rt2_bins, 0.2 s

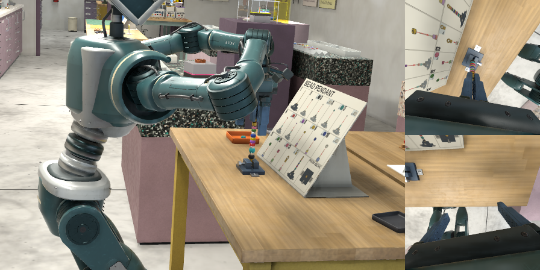R 297 -301 1054, 0 -1 -100, 0 -100 1, 110. L 447 -51 1018, 0 0 -100, -100 2 0, 4. Base. Camera -439 -1637 1383, 40 89 -23, 92 -40 6

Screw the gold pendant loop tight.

0 128 128 128 128 128 128 0 128 128 128 128 128 128 255 128 128 128
